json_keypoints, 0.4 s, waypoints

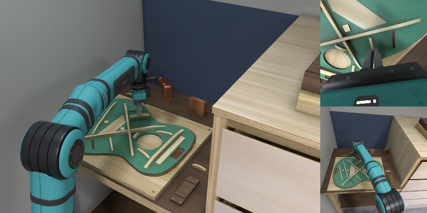R 791 -41 34, 0 1 -100, 92 39 0, 6. Camera -284 -397 822, 80 20 -56, 23 -97 -2
{"arm": {"points": [790.9, -41.5, 154.3, 779.0, -45.8, 34.2, 802.8, -35.6, 34.3]}}

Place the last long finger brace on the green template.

{"arm": {"points": [790.6, -44.8, 148.2, 781.2, -48.4, 28.2, 799.6, -40.6, 28.2]}}
